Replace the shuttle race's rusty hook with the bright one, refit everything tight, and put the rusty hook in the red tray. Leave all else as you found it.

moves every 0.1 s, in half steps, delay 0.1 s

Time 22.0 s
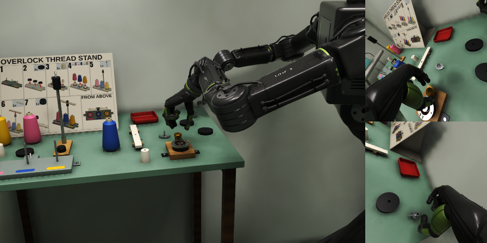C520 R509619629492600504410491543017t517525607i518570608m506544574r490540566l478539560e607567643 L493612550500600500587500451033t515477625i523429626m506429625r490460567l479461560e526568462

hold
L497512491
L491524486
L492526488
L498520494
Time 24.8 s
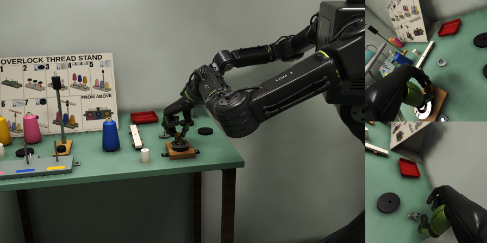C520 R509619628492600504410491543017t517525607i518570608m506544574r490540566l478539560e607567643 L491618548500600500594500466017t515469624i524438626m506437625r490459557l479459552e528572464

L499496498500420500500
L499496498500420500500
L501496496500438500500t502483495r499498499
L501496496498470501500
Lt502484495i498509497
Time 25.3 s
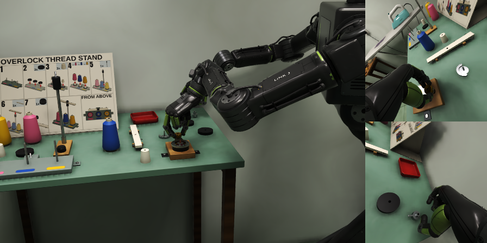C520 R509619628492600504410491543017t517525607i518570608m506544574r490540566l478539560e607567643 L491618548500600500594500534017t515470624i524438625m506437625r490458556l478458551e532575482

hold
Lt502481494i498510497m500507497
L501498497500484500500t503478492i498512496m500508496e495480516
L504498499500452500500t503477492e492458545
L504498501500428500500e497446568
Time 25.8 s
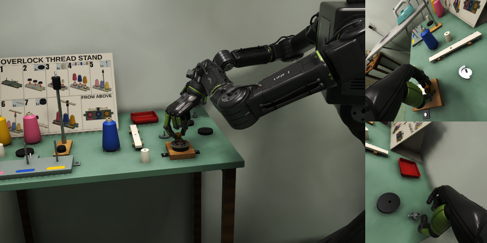C520 R509619628492600504410491543017t517525607i518570608m506544574r490540566l478539560e607567643 L491618548500600500591500542016t515470624i524438626m506438625r490457556l478458551e531574484

L502498499500422500500m500509496e504444577
L504498499499422498500e513444578
L504498499499424498500e522446581
L502498499500438500500t502485496i498509497m500506498
L502496499501468502500t502483494i498511496m500507497e519478540
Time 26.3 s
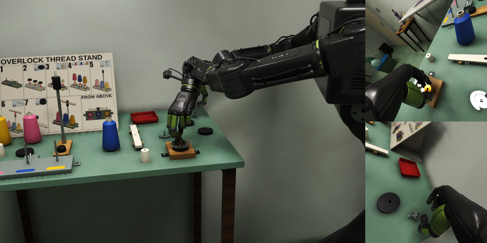C520 R509619628492600504410491543017t517525607i518570608m506544574r490540566l478539560e607567643 L491618548500600499543500591016t515469624i524438626m506437625r490457556l478458551e533559503

Lt503480493i498512496m500509496
L503498497t503479493i497513496m499510496
Lt503481494i497512496m499509496
Lt503484495i498511497m499508497
Lt501491498i499506499m500504499
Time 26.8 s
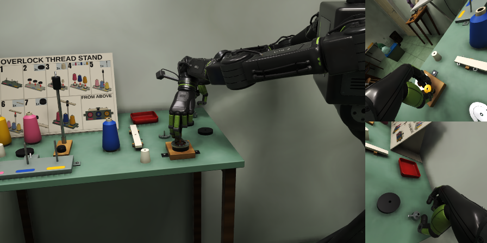C520 R509619628492600504410491543017t517525607i518570608m506544574r490540566l478539560e607567643 L491618549499600500529501596016t515468624i524438626m506437625r490457556l478458551e535557507

L501498496t500499500i500501500m501500500
L501498496502514499500t500502500i500498500m501498500
L501498496502544499500t500503500i500496500m500496500
L501500496500570500500t500508500i500490499m500492500r500501502l500501501
L503500495500586500500t500508500i500492499m500492500r500502504l501502503
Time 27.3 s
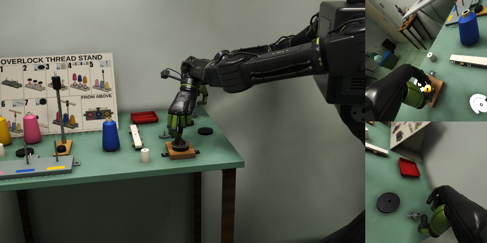C520 R509619628492600504410491543017t517525607i518570608m506544574r490540566l478539560e607567643 L491618549500600500549500587023t515472624i524434626m506433625r490457556l478458551e532558502

L503498497500596500500t500505500i500495499m500496500r500501503l501502505e460486418
L503496497500604500500r500501506
L503496497500604500500i500501500m500501500
L503498497502604499500r500500503l500500502e476474407
L503498497502604499500r500500502l500500502
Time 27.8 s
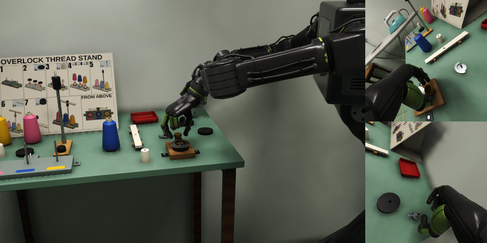C520 R509619628492600504410491543017t517525607i518570608m506544574r490540566l478539560e607567643 L491618548500600499599500513035t515478624i524428625m506428625r490459563l479461556e522555479

L503498497502604499500r500500502e488472420
L502498499501606497500l500500502
L502496499502596499500r500500501e496468449
L501498497502578499500l501500501e496464474
L499496498502570499500
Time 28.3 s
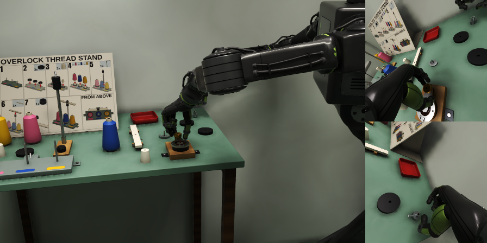C520 R509619628492600504410491543017t517525607i518570608m506544574r490540566l478539560e607567643 L492618548500600499569500428035t515478624i524428625m506428625r490459565l478461559e519547459

L500496500502564499500
L499496498502560499500
L499496498502556499500
L502494499502554499500
L504496499502538499500
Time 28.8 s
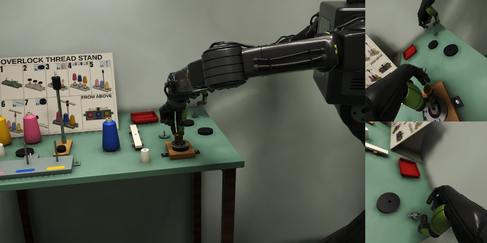C520 R509619628492600504410491543017t517525607i518570608m506544574r490540566l478539560e607567643 L491618548500600500521500402035t515478624i524428625m506428625r490459566l479461559e519544457

L504498499502518499500
hold
hold
L500496500501530502500t500498500i500502500m500502500e507540515
L497494499501562502500t500495499
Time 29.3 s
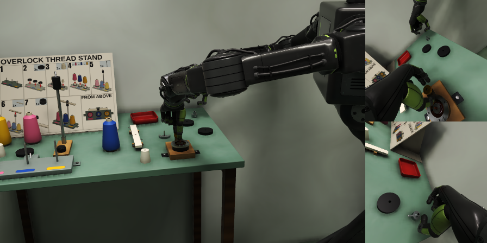C520 R509619628492600504410491543017t517525607i518570608m506544574r490540566l478539560e607567643 L491618548500600500506500400035t515478624i524428625m506428625r490459566l479461559e519548458

L499498498500580500500t500498500i499501500m500501500
L500496500501586502500m500501500
L502496499503578501500
L501496497502564499500t500501500
L501498496500558500500
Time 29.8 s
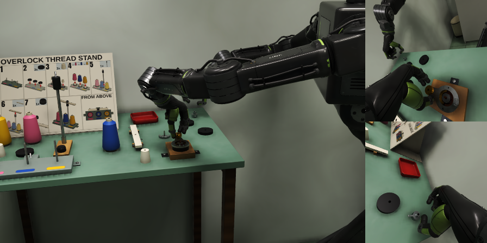C520 R509619628492600504410491543017t517525607i518570608m506544574r490540566l478539560e607567643 L491618548500600500440501420031t515476624i523430625m506430625r490459566l479461559e522556474

L501498496501544502500i501500500
L503496497
hold
hold
hold
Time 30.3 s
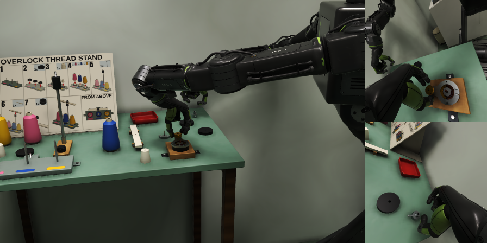C520 R509619628492600504410491543017t517525607i518570608m506544574r490540566l478539560e607567643 L491618548500600501422501437031t515477624i524430625m506430625r490459566l479461559e525554490

hold
L503500495
L504500492t501496500i499502500m500502500
L504500492t500496500i500504500m500505500
Lt500496500i500505500
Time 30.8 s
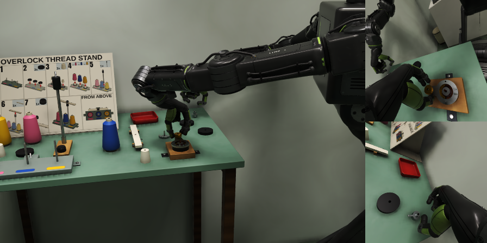C520 R509619628492600504410491543017t517525607i518570608m506544574r490540566l478539560e607567643 L491618548500600500422500437028t515475624i524431625m506431625r490459566l479461559e525554489

Lt500496500i500505500m500505500
L503498497500494500500i500505500m500501500
L503498497500474500500t500496500i500505500m500499500
L503498497500452500500t500501500i500505500m500499500
L503496497500442500500t501495499i499502499m500504499e484506413
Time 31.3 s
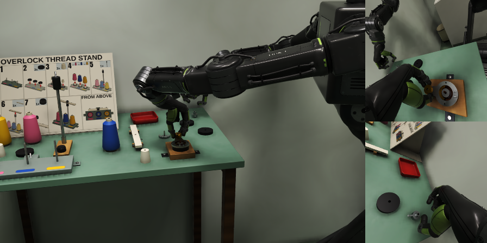C520 R509619629492600504410491543017t517525607i518570608m506544574r490540566l478539560e607567643 L491618548500600500431500427020t515471624i524438626m506434625r490459566l479461559e524555484

L503496497500436500500t502488497i499504498m500508498r500500497l500500498
L502496499498424501500t502483495i498507497m499510497e491486421
L500498500500416500500t501485495m499510496r500500497l501500497
L502498499500422500500t501485495i499508498m499510496r500500497e493466447
L501498497500432500500t500485495l501499498
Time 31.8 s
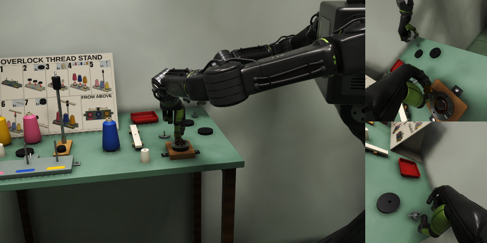C520 R509619628492600504410491543017t517525607i518570608m506544574r490540566l478539560e607567643 L491618548500600499491499400016t516468624i524439625m506436625r490459562l479461557e520554461

L499498498500438500500r500500497l500500498
L501500497500438500500l500500498e497476491
L501500497500436500500r500499497l500500498e502508493
L501498497500434500500e509544495
L501498497500432500500r500499498l500499498e515564499
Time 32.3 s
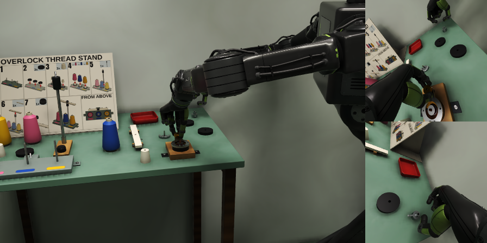C520 R509619628492600504410491543017t517525607i518570608m506544574r490540566l478539560e607567643 L491618548500600500547500412015t515468624i524440625m506436625r490459558l479460553e519548456

L499498496500420500500
L499498496500404500500t500486496m500511496r500499498
L499498496498394501500
L499498496498388501500r499499499l500499499
L501498496498388501500e514518601
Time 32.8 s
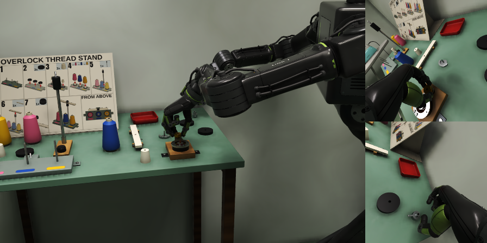C520 R509619628492600504410491543017t517525607i518570608m506544574r490540566l478539560e607567643 L491618549500600500597500475016t515469624i524440625m506436625r490458556l478459551e522560463

L501498496498388501500
L503498495497388499500e524494610
L504498494497388499500e526474610
L504500494497396499500e527464603
L504498494498410501500e533466592
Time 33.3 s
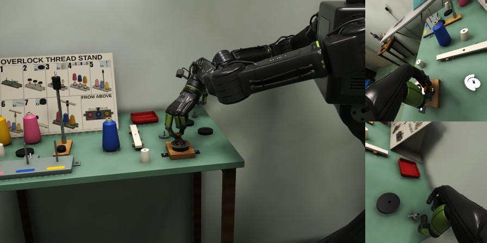C520 R509619628492600504410491543017t517525607i518570608m506544574r490540566l478539560e607567643 L491618549500600500571500571016t516469624i524440625m506436625r489457556l478458551e528561490

L503498495500420500500
L504498494501446497500
Lt499484495i498506498m500509497
L505498496500496500500
hold
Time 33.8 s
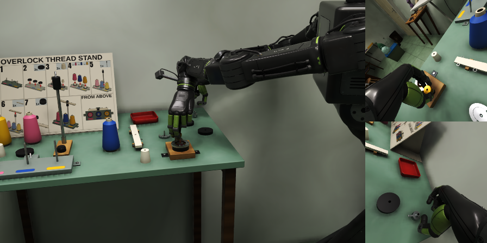C520 R509619628492600504410491543017t517525607i518570608m506544574r490540566l478539560e607567642 L491618548500600500529500596016t516470624i524440625m506437625r489457556l478458551e535556507

hold
Lt499486496i499505498m500507497
L505498496501506497500t499494499i500502500m500503499
L505498496501534497500t500501500i500499500m500499500
L505500496501564497500t500503500i500498500m500497500e463502439
L505500496500582500500t499504500i500496500m500496500
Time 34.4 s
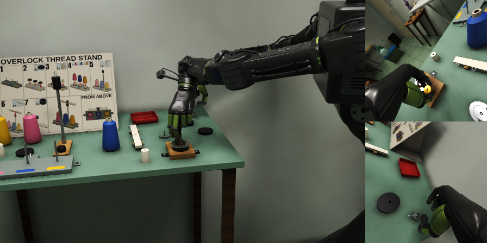C520 R509619628492600504410491543017t517525607i518570608m506544574r490540566l478539560e607567643 L491618548500600500538501593018t516471625i524439626m506436626r489457556l478458551e533557504

L505498496500596500500
L504498499502606499500e460480410
L504500499501610497500
L503498497499610498500i500498500r500501502l500501501
L503498497502610499500r500502502e480474408
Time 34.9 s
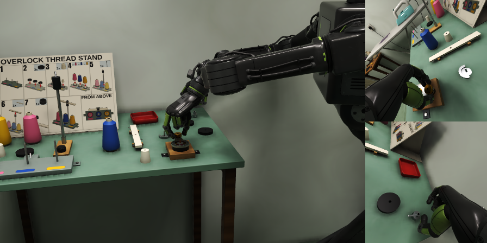C520 R509619628492600504410491543017t517525607i518570608m506544574r490540566l478539560e607567643 L491618548500600500596500528026t516474625i524435626m506432626r489457556l478458551e522553480

L503498497502610499500r500500502l500500501
L501496497502608499500t500499500r500500503l500500503e493472427
L501498497501600497500r500500503l501500503e495464447
L499496498502582499500i499500500r500500503e496462470
L499496498504566499500r500500502l501500501
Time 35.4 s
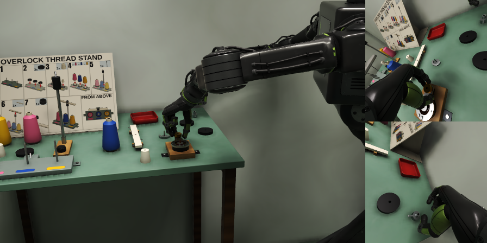C520 R509619628492600504410491543017t517525607i518570608m506544574r490540566l478539560e607567643 L492618548500600499576499434027t516474625i524433626m506432626r490459560l478459554e519546460

L499496498502558499500m500501499l500501501
L499498498502556499500r500501501
L499496498502554499500r500501501l500500501
L502496499502554499500l501500501
L502496499502556499500r500500502l501500502e506550506
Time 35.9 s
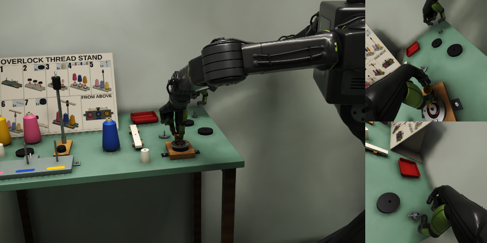C520 R509619628492600504410491543017t517525607i518570608m506544574r490540566l478539560e607567643 L491618548500600500530500404026t516474625i523433626m506433625r490459562l478460556e519542458

L502496499501560502500t499494500i500506500m500504501r500500504l501501503e510568518
L501496497501572502500e514574537
L501496496502582499500t500494500i500506500m500505500
L503498497502564499500t500498499i500502499m500502499
L503498497503530501500t500492497i499505498m500505498r500500499
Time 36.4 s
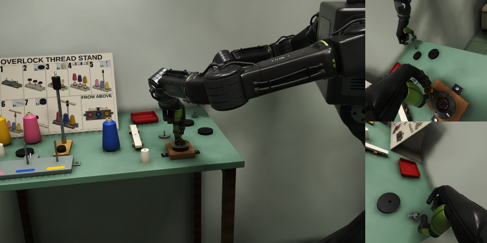C520 R509619628492600504410491543017t517525607i518570608m506544574r490540566l478539560e607567643 L491618548500600500470500405019t515470625i524437626m506435626r490460566l479461559e521557465

L503498497501486502500t501484495i499507497m500507497r500500497l500500497
L503498497498446501500t501480494i499509498m500508497l501500497
L501498497498424501500i499508498r500500497
L501498497498422501500r500500497l501499498
L502498499500428500500i498508497m499509496l501500498e500488466
